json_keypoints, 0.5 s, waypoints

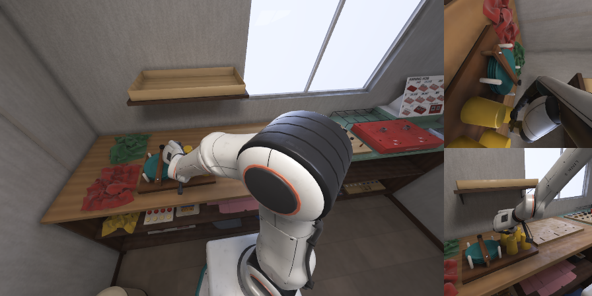R 585 268 997, 68 -37 -64, 49 87 2, 12, tips 22 44 176, 22 90 178, 9 64 89, -14 60 80, -31 59 73. Base. Head -8 45. Camera 22 146 1590, 70 -10 -70, -14 -99 0
{"arm": {"points": [503.9, 312.1, 1072.7, 577.7, 254.2, 996.2, 593.3, 282.0, 996.8], "thumb": [21.7, 43.7, 176.1], "index": [21.6, 89.6, 177.5], "middle": [9.5, 64.2, 88.8], "ring": [-13.9, 60.2, 79.8], "little": [-30.9, 58.9, 72.5]}, "base": [0.0, 0.0, 0.000], "head": [-0.141, 0.780]}

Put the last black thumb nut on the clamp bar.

{"arm": {"points": [449.1, 419.6, 1063.9, 525.4, 368.2, 986.2, 535.1, 385.7, 986.8], "thumb": [23.7, 66.4, 168.4], "index": [25.0, 67.3, 169.9], "middle": [9.4, 64.2, 88.7], "ring": [-14.0, 60.5, 79.3], "little": [-30.4, 58.9, 72.6]}, "base": [-0.1, -0.1, 0.000], "head": [-0.147, 0.776]}
